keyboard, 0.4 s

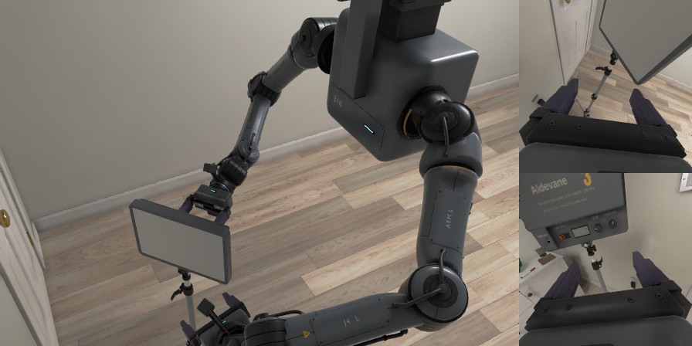R -158 927 889, -44 12 -89, -89 5 44, 94. L -100 895 605, -44 50 75, 81 -15 57, 94. Base. Camera 2038, 1 64 77, 100 -1 0

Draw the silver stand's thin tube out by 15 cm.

R> d19 f47 s54 k5 q3 j5 L> a34 f36 w17 k7 e10 j4
